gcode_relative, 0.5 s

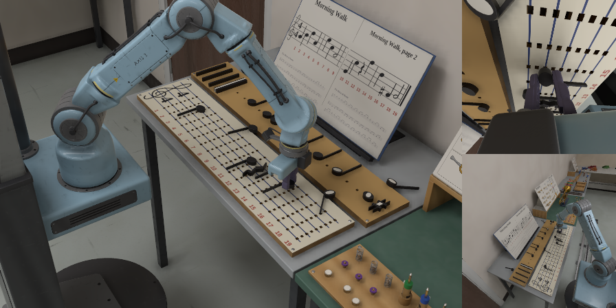R 456 -345 31, 0 0 -100, -94 -33 0, 20. Base. Camera -312 -1283 1038, 42 67 -61, 84 -54 -1

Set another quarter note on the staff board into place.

G91 G1 X-0.9 Y0.3 Z-9.7 A0.0 B0.0 C0.0 S14.3
